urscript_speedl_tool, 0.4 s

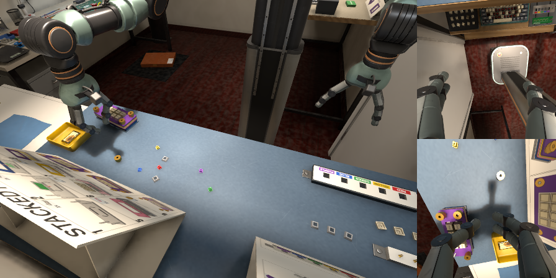R -318 397 421, 0 100 0, -54 0 -84, 20, tips 0 -19 145, 12 18 147, -12 18 147. L 389 409 465, 0 100 1, -87 -1 49, 126, tips 0 75 145, 12 -74 147, -12 -74 147. Base. Camera 471, -2 75 67, 100 3 0

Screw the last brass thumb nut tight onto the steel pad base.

speedl(in_tool([0.088, 0.049, 0.000, 0.00, -0.02, -1.95]), a=5) # right
rq_move(216) # right
set_thumb([0.000, 0.000, 0.000]) # right
set_index([0.000, 0.000, 0.000]) # right
set_middle([0.000, 0.000, 0.000]) # right
speedl(in_tool([0.000, 0.000, 0.000, 0.00, 0.00, 0.00]), a=5) # left
rq_move(0) # left
set_thumb([0.000, 0.000, 0.000]) # left
set_index([0.000, 0.000, 0.000]) # left
set_middle([0.000, 0.000, 0.000]) # left
set_base([0.000, 0.000, 0.000])
